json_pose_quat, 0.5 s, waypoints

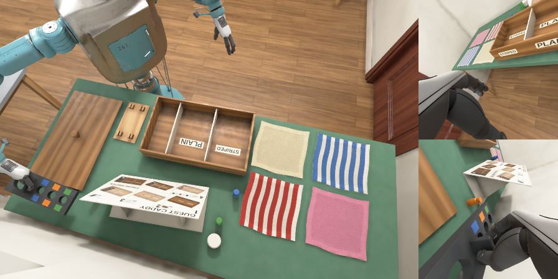R 410 -683 160, 28 -36 -89, 81 59 2, 4, tips 16 37 123, 22 56 125, 3 56 125. L 364 363 179, 0 0 -100, -100 0 0, 96, tips 15 12 123, 21 -106 124, 4 -106 125. Base. Camera 1021 -186 1063, -32 20 -93, 61 79 -4
{"right": {"position": [0.410, -0.683, 0.160], "rotation": [0.213, 0.443, 0.865, -0.100], "gripper": 0.004, "thumb": [0.016, 0.037, 0.123], "index": [0.022, 0.056, 0.125], "middle": [0.003, 0.056, 0.125]}, "left": {"position": [0.364, 0.363, 0.179], "rotation": [0.001, 0.707, -0.707, 0.000], "gripper": 0.096, "thumb": [0.015, 0.012, 0.123], "index": [0.021, -0.106, 0.124], "middle": [0.004, -0.106, 0.125]}, "base": [0.000, 0.000, 0.000]}

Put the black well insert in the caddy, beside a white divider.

{"right": {"position": [0.356, -0.541, 0.168], "rotation": [0.263, 0.482, 0.835, -0.032], "gripper": 0.000, "thumb": [0.021, 0.063, 0.112], "index": [0.020, 0.037, 0.116], "middle": [0.005, 0.044, 0.119]}, "left": {"position": [0.364, 0.363, 0.180]}}
